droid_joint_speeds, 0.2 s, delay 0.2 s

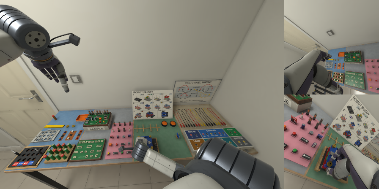R joints -11 20 -23 120 -20 -87 65, 395 -237 92, 0 0 -100, 78 -62 0, 9, tips 15 29 124, 16 64 126, 6 44 69, -9 40 61, -21 40 55. L joints 107 12 -74 78 68 -96 61, 611 -9 590, 0 0 -100, -100 0 0, 96, tips 15 12 123, 21 -106 124, 4 -106 125, -13 -107 122, -28 -104 102. Torso joints 858. Base. Camera 118 -54 788, 65 -50 -57, -61 -80 0

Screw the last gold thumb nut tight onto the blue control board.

[0.31, 1.13, -0.36, -0.17, 1.61, 1.38, -1.50, 0.98, 0.000, 0.026, 0.000, 0.001, -0.032, 0.000, 0.000, -0.005, 0.019, -0.005, 0.000, 0.019, 0.000, -0.005, 0.014, 0.00, 0.00, 0.00, -0.01, 0.00, 0.01, -0.01, 0.00, 0.000, 0.000, 0.000, 0.000, 0.000, 0.000, 0.000, 0.000, 0.000, 0.000, 0.000, 0.000, 0.000, 0.000, 0.000, 0.000, 0.000, 0.000, 0.00]
